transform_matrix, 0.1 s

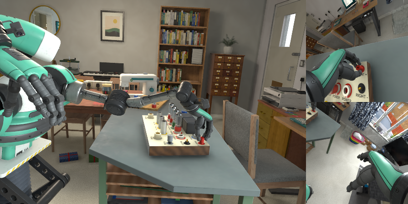R 343 -328 286, 1 0 -100, 100 0 1, 96, tips 15 -12 123, 21 106 124, 4 106 125, -13 107 122, -28 104 102. L 732 169 76, 0 -2 -100, -78 -63 2, 14, tips 14 -31 125, 24 -60 125, 6 -60 126, -10 -40 66, -21 -39 59. Base. Camera 643 -729 433, -13 96 -24, 99 15 5
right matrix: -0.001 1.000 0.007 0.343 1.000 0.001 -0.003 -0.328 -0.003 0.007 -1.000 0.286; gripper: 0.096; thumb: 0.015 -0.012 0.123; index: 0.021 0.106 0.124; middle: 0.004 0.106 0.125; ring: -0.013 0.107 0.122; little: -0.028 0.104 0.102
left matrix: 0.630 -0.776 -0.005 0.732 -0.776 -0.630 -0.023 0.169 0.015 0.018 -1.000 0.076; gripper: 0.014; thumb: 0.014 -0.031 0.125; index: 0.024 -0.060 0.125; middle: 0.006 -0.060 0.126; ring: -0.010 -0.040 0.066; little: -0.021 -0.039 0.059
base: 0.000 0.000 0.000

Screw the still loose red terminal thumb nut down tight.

right matrix: -0.001 1.000 0.007 0.343 1.000 0.001 -0.002 -0.328 -0.002 0.007 -1.000 0.285
left matrix: 0.702 -0.712 -0.005 0.732 -0.712 -0.702 -0.014 0.169 0.007 0.013 -1.000 0.075; gripper: 0.000; thumb: 0.015 -0.037 0.123; index: 0.023 -0.060 0.125; middle: 0.006 -0.057 0.124; ring: -0.010 -0.041 0.067
